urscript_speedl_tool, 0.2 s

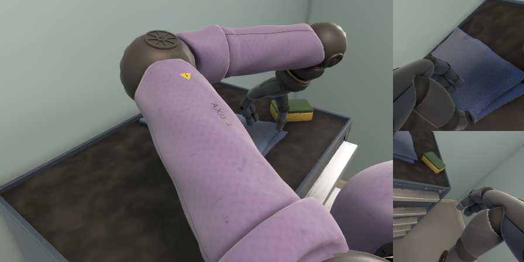R 441 246 426, 0 100 0, -11 0 99, 83, tips 17 -11 104, 26 92 107, 7 92 107. L 137 335 567, 4 100 -2, 82 -4 -57, 43, tips 17 -11 106, 26 -70 106, 7 -70 106. Camera 407, -1 53 85, 100 2 0

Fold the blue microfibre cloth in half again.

speedl(in_tool([0.000, 0.000, 0.000, 0.00, 0.00, 0.00]), a=5) # right
rq_move(0) # right
set_thumb([0.000, 0.000, 0.000]) # right
set_index([0.000, 0.000, 0.000]) # right
set_middle([0.000, 0.000, 0.000]) # right
speedl(in_tool([0.051, -0.020, 0.088, 0.16, 0.00, 0.00]), a=5) # left
rq_move(150) # left
set_thumb([0.000, -0.020, -0.003]) # left
set_index([0.000, 0.013, 0.000]) # left
set_middle([0.000, 0.008, 0.000]) # left
